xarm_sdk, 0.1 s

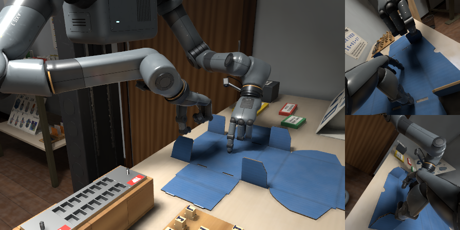R 385 -68 75, 8 15 -99, 25 95 17, 22, tips 17 20 108, 26 73 109, 6 44 75, -13 40 67. L 478 25 18, 0 0 -100, -14 99 0, 54, tips 16 1 124, 28 -95 126, 6 -45 64, -14 -43 56. Base. Camera 718 -705 376, -51 79 -34, 84 54 -1
right.set_servo_cartesian([384.9, -68.0, 74.6, 170.5, 2.2, 165.1])
right.set_gripper_position(196)
right.move_thumb(17.0, 19.6, 108.2)
right.move_index(26.3, 72.6, 108.7)
right.move_middle(5.6, 43.8, 74.7)
right.move_ring(-13.1, 40.2, 66.7)
left.set_servo_cartesian([478.4, 24.9, 17.9, -179.8, -0.3, -172.1])
left.set_gripper_position(479)
left.move_thumb(16.2, 0.7, 124.2)
left.move_index(27.9, -94.7, 125.6)
left.move_middle(5.6, -45.1, 63.5)
left.move_ring(-13.6, -43.4, 56.3)
base.move(0.0, 0.0, 0.0)

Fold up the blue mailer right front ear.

right.set_servo_cartesian([376.6, -88.2, 83.7, 171.3, 9.3, 164.7])
right.set_gripper_position(191)
right.move_thumb(17.0, 20.5, 107.4)
right.move_index(25.9, 72.0, 109.0)
right.move_middle(5.6, 43.9, 74.8)
right.move_ring(-13.1, 40.2, 66.8)
left.set_servo_cartesian([477.8, 28.1, 5.4, -180.3, -0.4, -172.0])
left.set_gripper_position(347)
left.move_thumb(17.1, -8.2, 125.2)
left.move_index(27.9, -86.6, 126.6)
left.move_middle(5.6, -45.2, 63.5)
left.move_ring(-13.5, -43.4, 56.2)
